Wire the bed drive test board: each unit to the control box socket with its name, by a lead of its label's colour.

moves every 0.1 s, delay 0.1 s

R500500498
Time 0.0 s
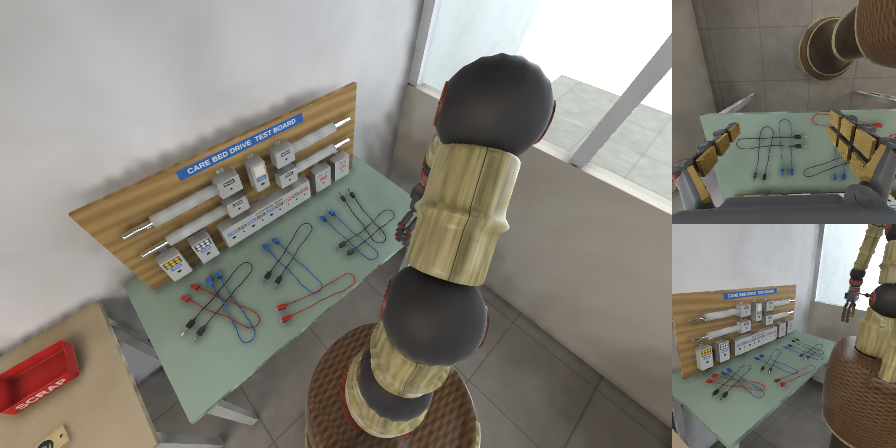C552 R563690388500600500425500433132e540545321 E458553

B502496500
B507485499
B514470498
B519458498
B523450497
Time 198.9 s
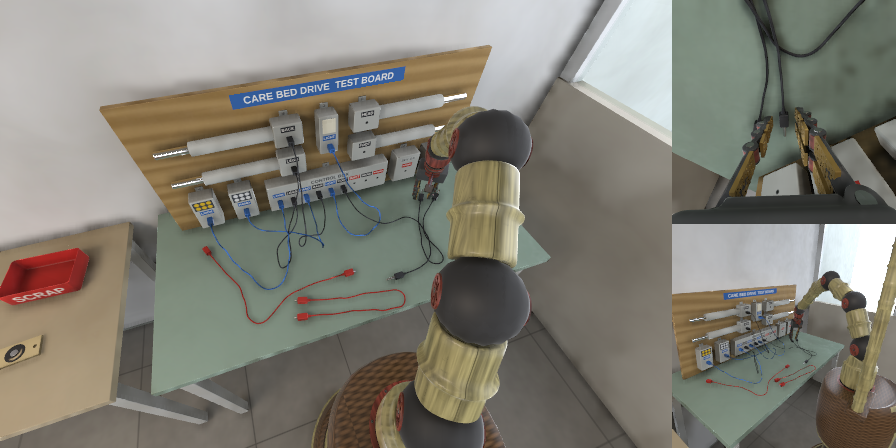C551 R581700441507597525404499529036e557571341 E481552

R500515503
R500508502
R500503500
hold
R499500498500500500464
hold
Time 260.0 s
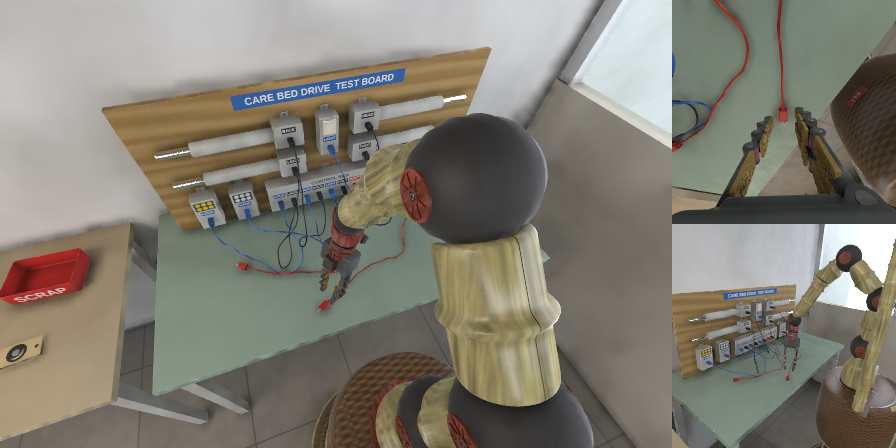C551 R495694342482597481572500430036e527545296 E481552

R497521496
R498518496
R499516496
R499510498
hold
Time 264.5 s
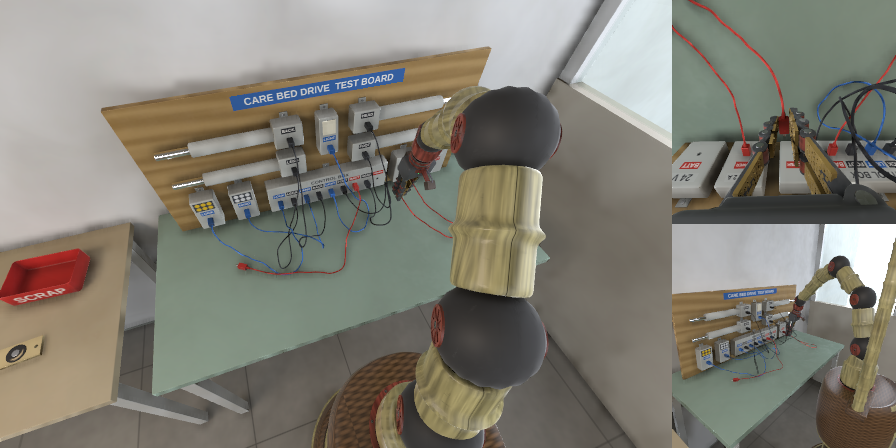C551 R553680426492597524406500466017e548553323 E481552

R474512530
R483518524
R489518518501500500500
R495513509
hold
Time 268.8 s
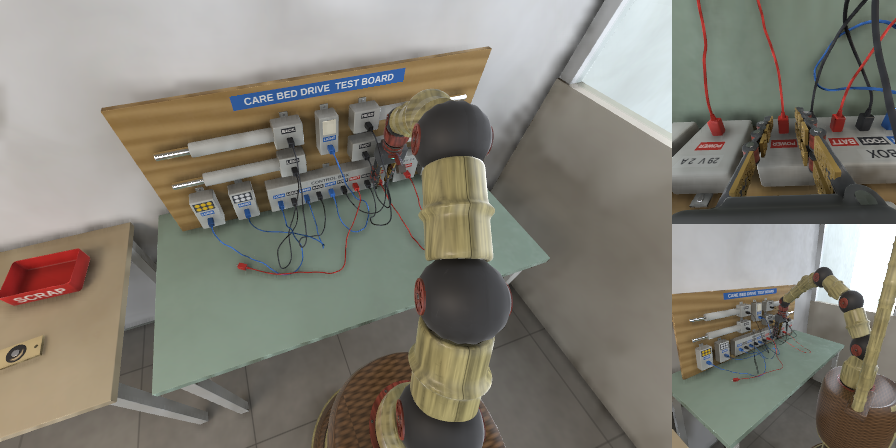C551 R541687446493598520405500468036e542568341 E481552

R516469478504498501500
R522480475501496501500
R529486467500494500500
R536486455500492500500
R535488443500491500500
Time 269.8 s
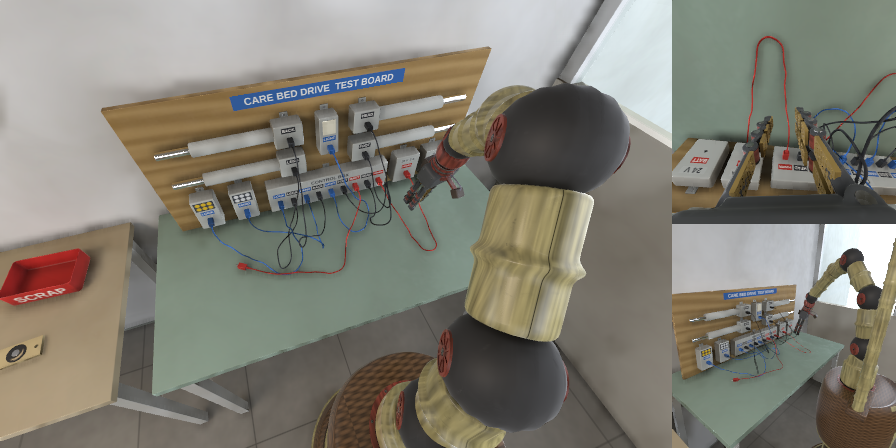C551 R563671408487596524413500451036e551544306 E481552

R467501442499489499500
R454501448498490500500
R446500454498491500500
R444500456499491500500
R442501459499490501500
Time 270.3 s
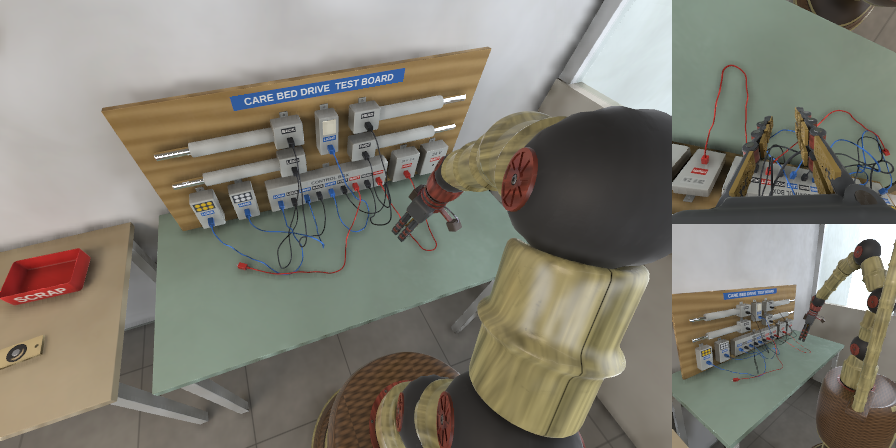C551 R550671379484596521423501437036e543537284 E481552

R440501463499490501500
R437501468499490501500
R435501472499490501500
R434502477499491501500
R432501481499491502500
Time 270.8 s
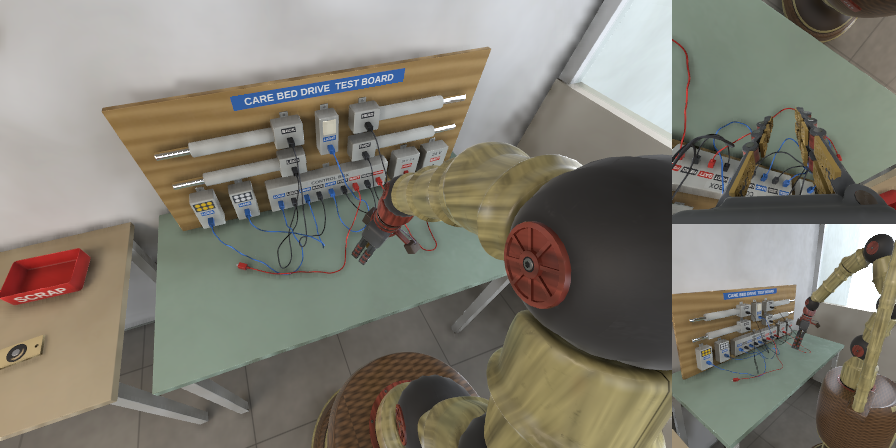C551 R517671360481597517435501424036e538535271 E481552

R431502482499490502500
R431501482500490502500
R432501481500491501500
R432501482500491502500
R431502486499490502500
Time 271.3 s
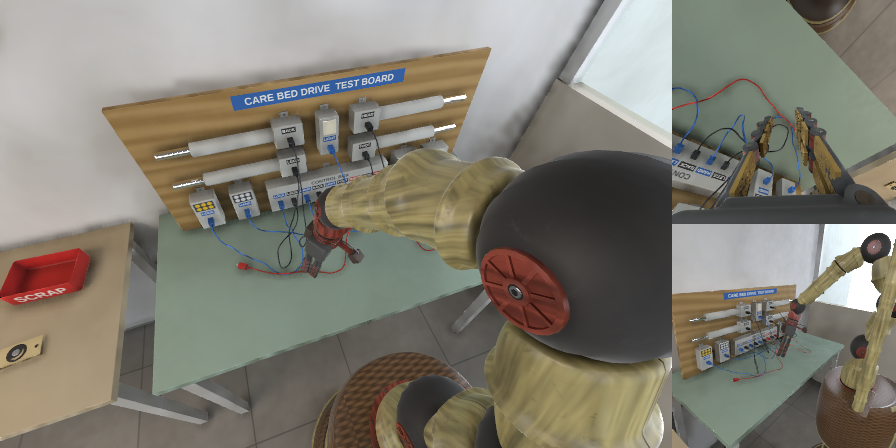C551 R483671351479597514448501415036e533535272 E481552

R431503493499490502500
R434505509499490502500
R439507525500489502500
R447509540500490501500
R455512547500491501500
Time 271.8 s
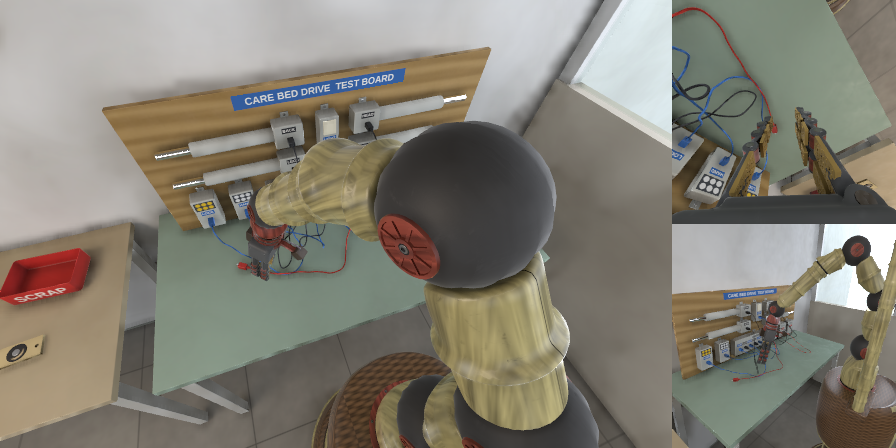C551 R450673352477597510464500407036e518539285 E481552

R466520539500493502500
R476525526
R487519512
R495508504501499501500
hold
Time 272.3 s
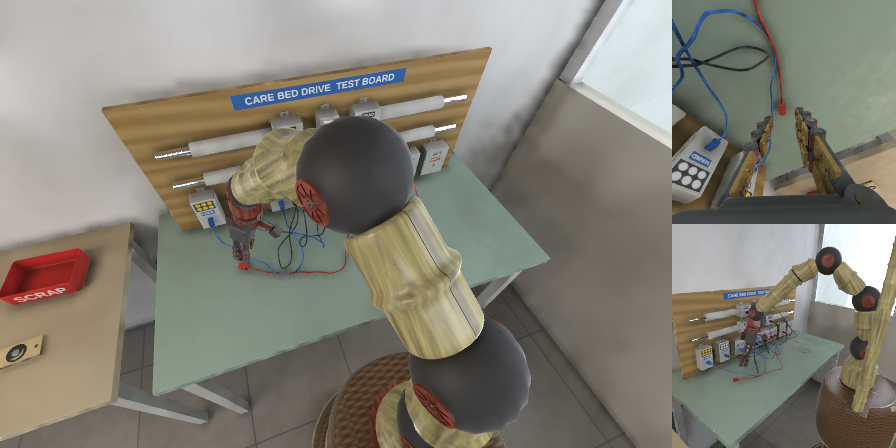C551 R434682368475597506473499404036e504549302 E481552

hold
hold
hold
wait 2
R502500500
hold
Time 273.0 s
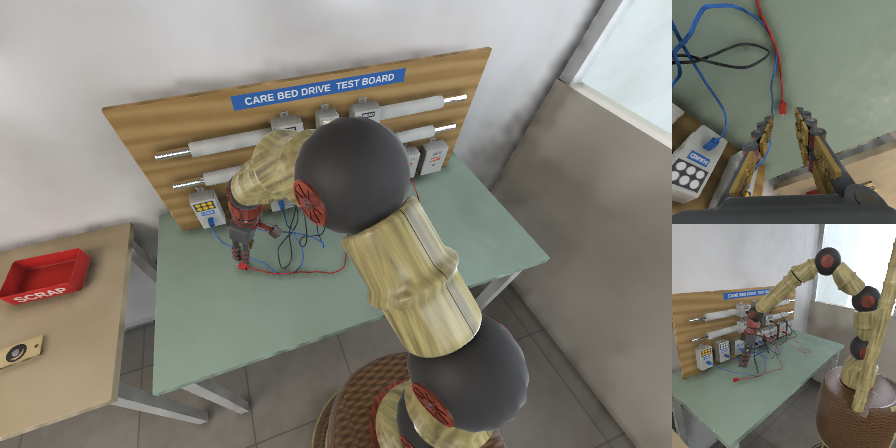C551 R434682368475596507474500404036e504549302 E481552

hold
hold
R493508493500501500491
R487518487
R487528489
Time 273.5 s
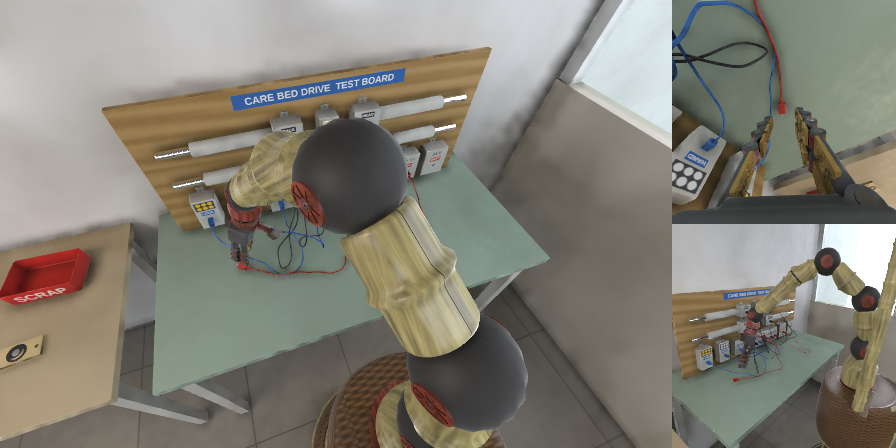C551 R433683368475596507473500404036e503550302 E481552

R492531496
R496532501
R497531504
R500523509
R502516514
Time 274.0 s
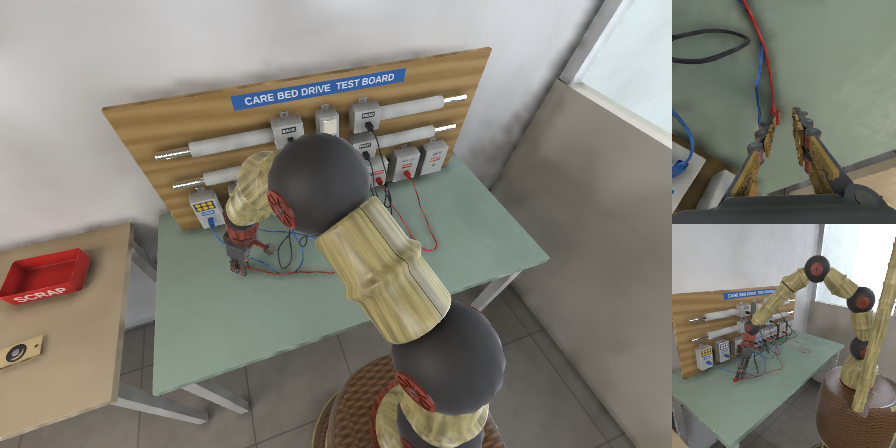C551 R428699366475597507473500404027e495557308 E481552

R501513511
R500515504
R499510500
hold
hold
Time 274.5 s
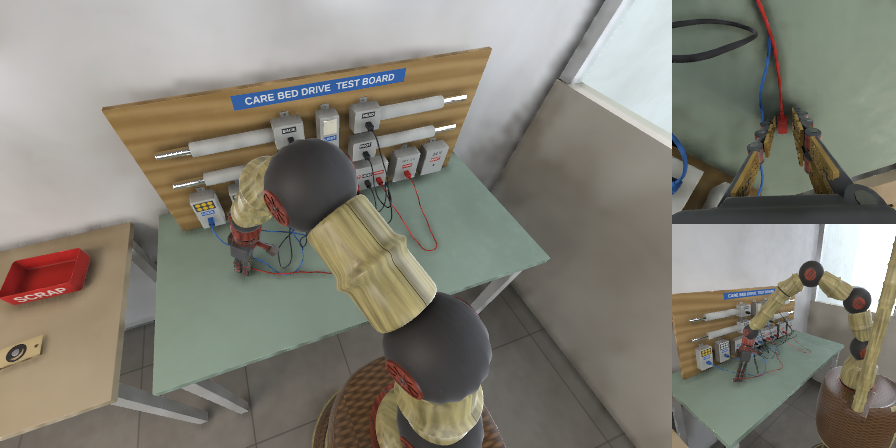C551 R428706370475597507473500404027e493562312 E481552

R501500500500500500473
hold
hold
hold
hold
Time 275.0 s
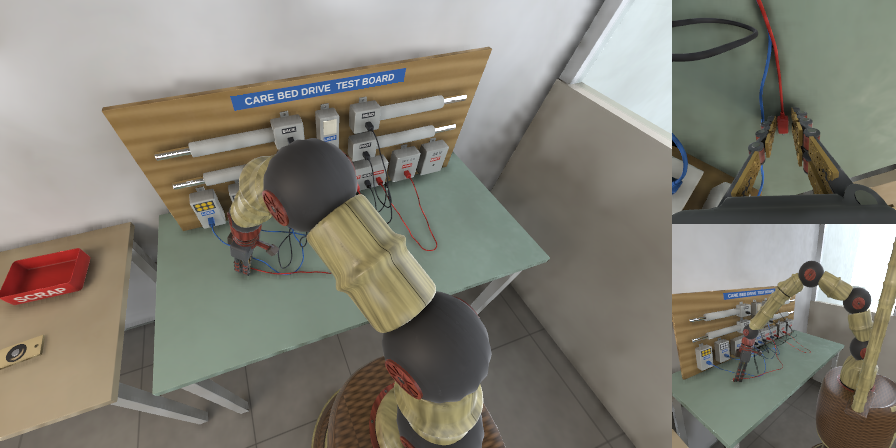C551 R428706370475597507473500404022e492563313 E481552

R501500499
hold
hold
hold
hold
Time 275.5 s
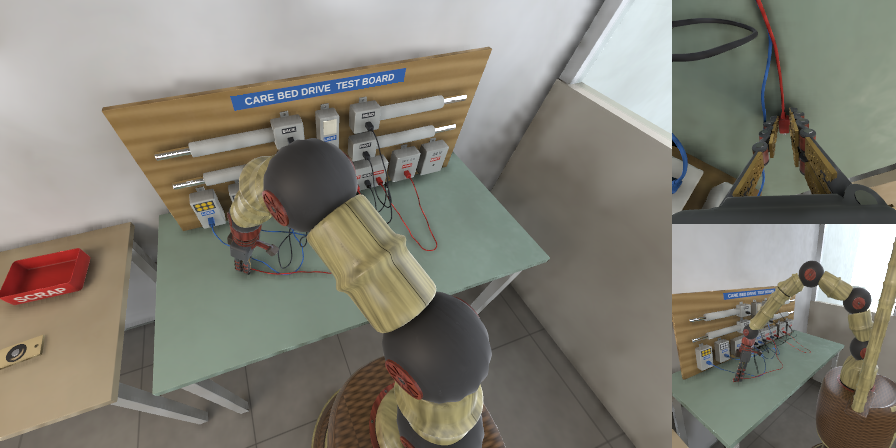C551 R428706370475597507473500404017e492563312 E481552

R505493493
R509484488
R512473486
R514466488
R517459490
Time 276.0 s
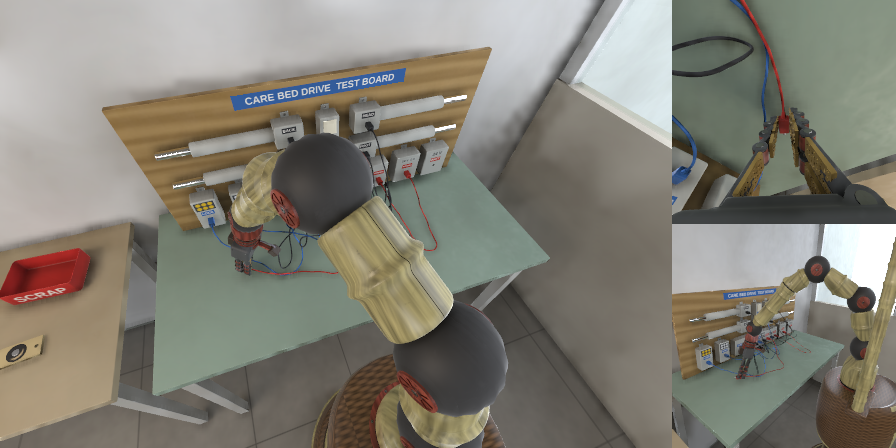C551 R431698366475596508473500404017e496558308 E481552

R521458490500501500500
R532467483500504500500
R542480476499506500500
R549490473499507500500
R552494475499508499500
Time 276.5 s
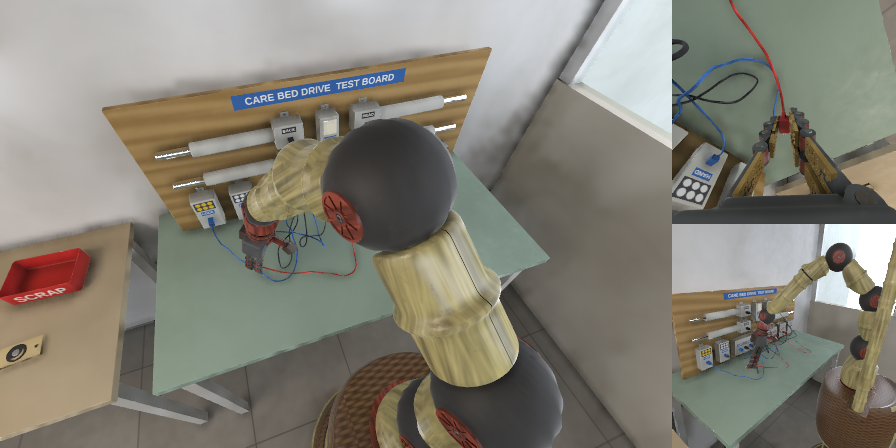C551 R444683359474596509468500405017e510545295 E481552

R554497479500509499500
R556497485500509499500
R558497492499509499500
R559497499499508499500
R559498505500508499500
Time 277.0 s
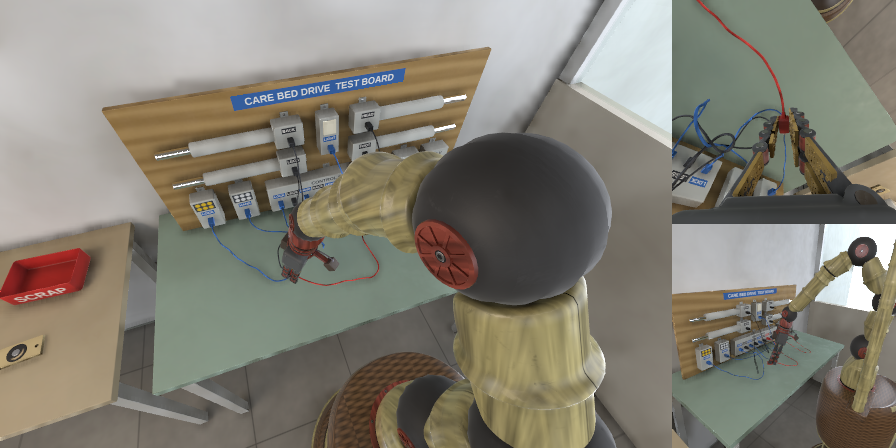C551 R473680350476596512454499411017e526538281 E481552

R559497509500509499500
R558497511500509498500
R558498511500508498500
R558498512500508499500
R558497513500509499500
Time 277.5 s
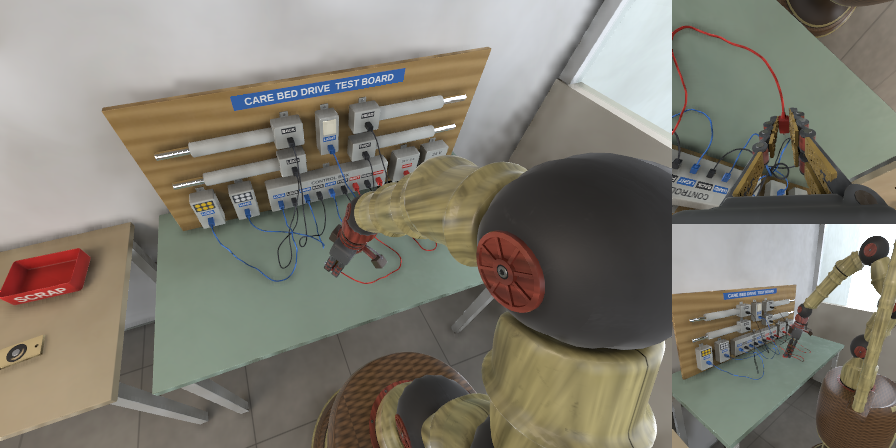C551 R502678354478596515442499419017e535537274 E481552

R557497515500509498500
R556498518500508498500
R556497520500508499500
R555497523500509499500
R554496525500509498500
